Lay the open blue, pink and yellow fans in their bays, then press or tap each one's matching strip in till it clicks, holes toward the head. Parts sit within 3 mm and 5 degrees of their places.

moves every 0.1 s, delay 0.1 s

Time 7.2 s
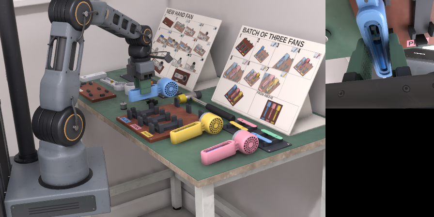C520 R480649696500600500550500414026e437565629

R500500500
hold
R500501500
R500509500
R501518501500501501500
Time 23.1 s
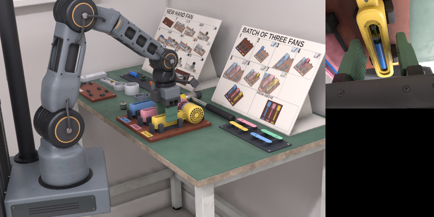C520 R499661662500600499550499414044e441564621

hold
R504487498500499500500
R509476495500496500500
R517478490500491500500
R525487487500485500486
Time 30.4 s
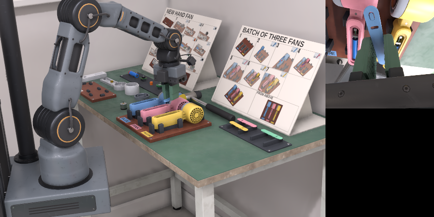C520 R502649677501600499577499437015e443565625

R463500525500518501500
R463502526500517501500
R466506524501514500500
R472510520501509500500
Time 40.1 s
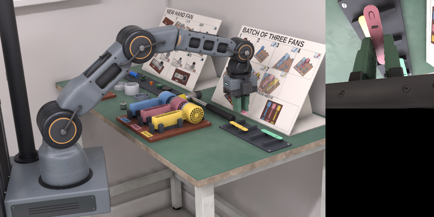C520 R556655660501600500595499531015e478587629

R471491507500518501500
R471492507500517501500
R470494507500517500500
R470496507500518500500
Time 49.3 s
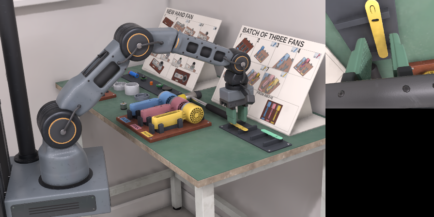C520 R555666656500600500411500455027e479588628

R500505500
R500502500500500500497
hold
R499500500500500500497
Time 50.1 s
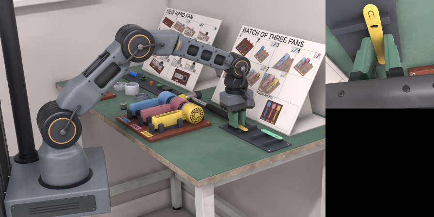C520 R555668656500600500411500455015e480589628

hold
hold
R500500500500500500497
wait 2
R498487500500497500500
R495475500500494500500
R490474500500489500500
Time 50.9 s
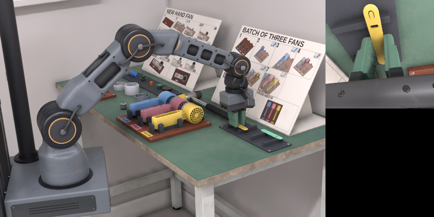C520 R555664656500600500412500452015e478586628

R485480501500484501500
R482484501500482500500
R481487501500482500500
R480490501500482500500
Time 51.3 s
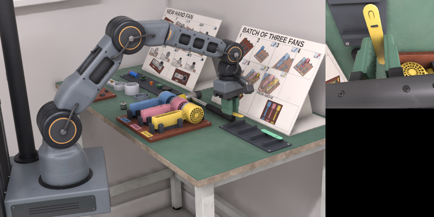C520 R548656656500600500426500433015e471580626

R479492502500482500500
R478493502500482501500
R478494501500483501500
R478495501500483500500
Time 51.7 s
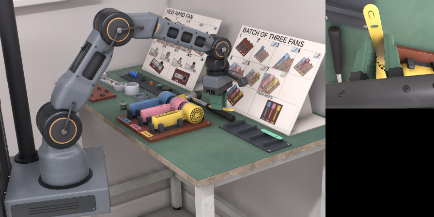C520 R540653657500600500444500417015e465575625

R477495502500482500500
R477497501499482500500
R478497501499482500500
R478497502500482501500
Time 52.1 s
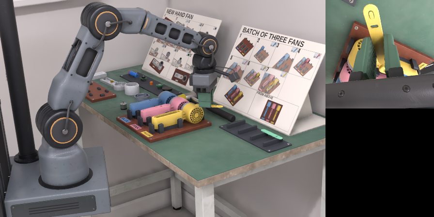C520 R529651658500600500472500404015e455569623

R477498501500482501500
R477498501500482500500
R477498502500482500500
R478499502500482500500
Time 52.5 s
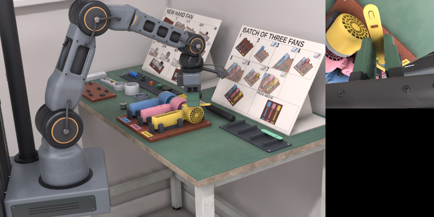C520 R519649659500600500500500400015e448566621

R478499501500482500500
R477499501500483500500
R477500502500483501500
R477501502500482501500
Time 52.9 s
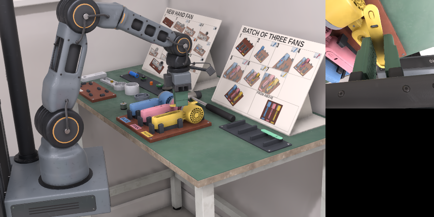C520 R508649660501600500527500404015e441564619

R477503501500483500500
R478507501500487500500
R482511501500491500500
R490511501500495500500
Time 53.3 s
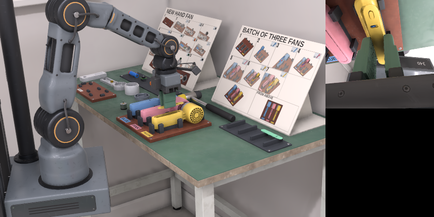C520 R499651661500600500548500412015e436562617

R497509500
R500505500
hold
R500500500
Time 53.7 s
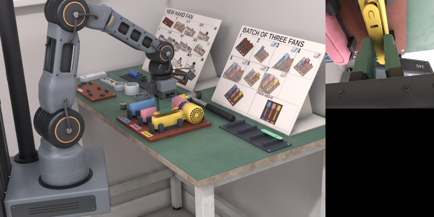C520 R497654661500600500551500414015e436562617

hold
hold
R501503501500500501500
R502505501
R502506500
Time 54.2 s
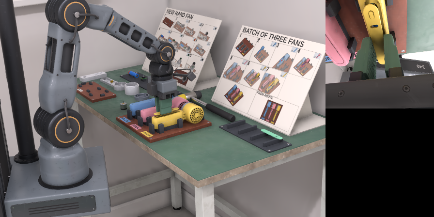C520 R497656661499600500550501414015e437563618

R501505500
R500504500
R500502500500500500511
hold
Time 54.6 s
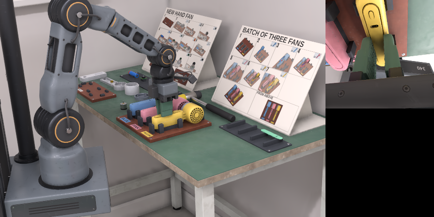C520 R498657661499600500550501414015e438563619

hold
hold
hold
hold
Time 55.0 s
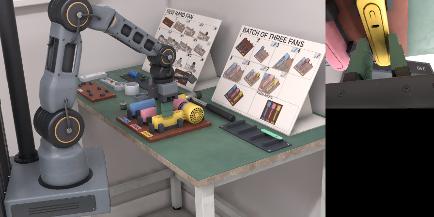C520 R498657661499600500550501414026e438563619

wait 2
R503499501
R505497501499499500474
R503497501
R500499500500500500500
R500500500
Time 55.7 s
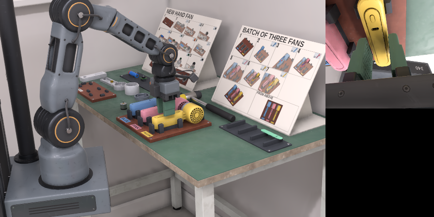C520 R499656662499600499551500414026e439563619

hold
hold
hold
hold
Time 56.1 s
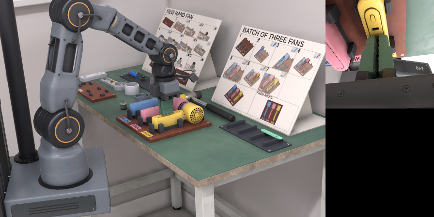C520 R499656662499600500551500414000e439563619

hold
R500503500
R500506500
R500508500
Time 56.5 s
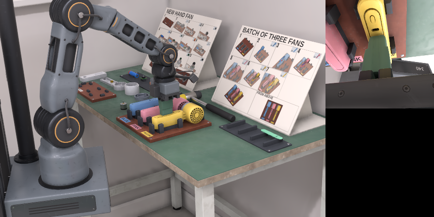C520 R499657662499600500551500414000e439563619

R500511500
R500515500
R500517500
hold
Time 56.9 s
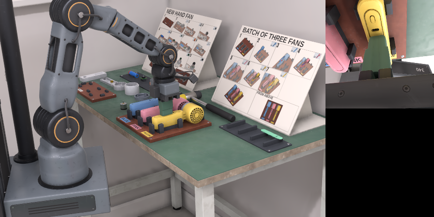C520 R499657662500600500551500414000e440563620

R500518500
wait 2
R500508500
R500496500500500500540
R498480500500500500540
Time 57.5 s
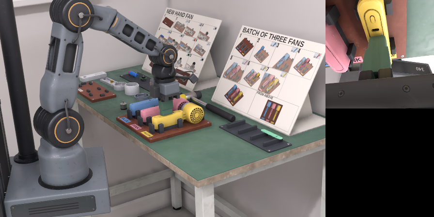C520 R499657662499600500551500414000e439563619

R496465500500500500540
R489459502500500500540
R480459504500500500540
R470465506500500500540
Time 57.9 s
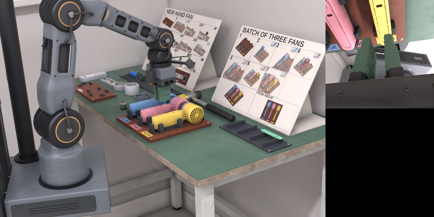C520 R495642662500600500551500414020e433562615

R463472507500500500540
R459478507500500501540
R458481507500500501540
R462484507500501501540
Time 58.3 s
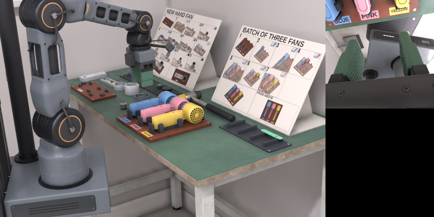C520 R477629666500600499551500414061e420561605

R467486507500500500533
R476490505
R484494503500500501500
R492497502
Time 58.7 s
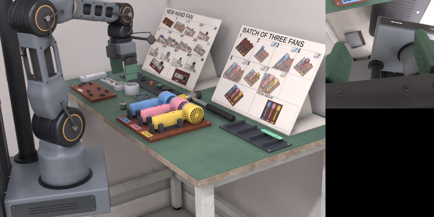C520 R466624669500600499551499414094e417561600

hold
R500500500
hold
hold
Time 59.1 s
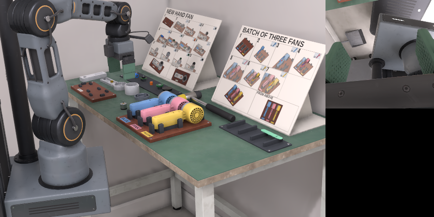C520 R465624669499600499551500414094e417561599

hold
hold
hold
hold
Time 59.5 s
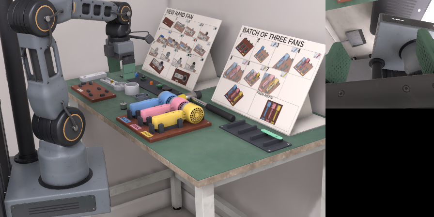C520 R465624669499600499551500414094e417561599

done
